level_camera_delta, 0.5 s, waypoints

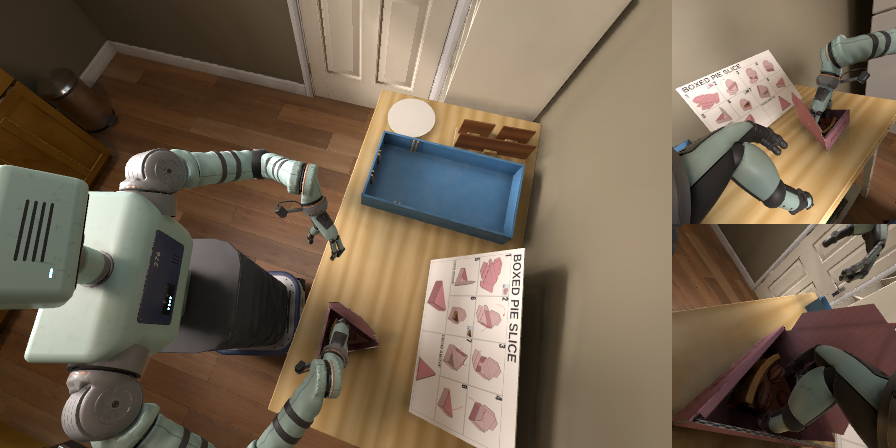R -39 938 5, 14 99 -4, 24 0 97, 37, tips 12 5 104, 13 72 105, 5 38 53. L -89 806 222, -24 91 -35, -82 0 57, 61, tips 12 -3 104, 18 -76 105, 4 -76 105. Base. Camera 971, -6 94 34, 100 6 0

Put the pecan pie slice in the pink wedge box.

R500500500500499501508t500495500i500507500m500499509 L500500500500500500500t500500500i500500500m500500500 B500500500
